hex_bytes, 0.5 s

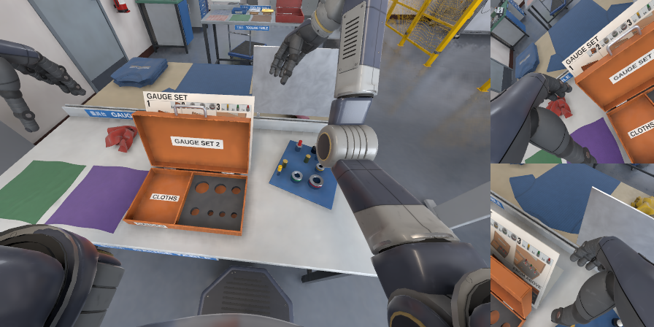R 96 229 498, -40 89 -24, -16 19 97, 77, tips 15 1 125, 21 93 126, 4 93 125, -12 94 122, -27 95 107. L -367 193 293, 0 100 0, -9 0 -100, 96, tips 15 12 123, 21 -106 124, 4 -106 125, -13 -107 122, -28 -104 102. Base. Head 5 52. Camera 606, 0 79 61, 100 0 0

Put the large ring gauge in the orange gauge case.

5348B99CC97FABE6B22F9800800800800800800800800800800800800800800800800800800800800800000800800800800800800800800800800800800800800800800800800800800
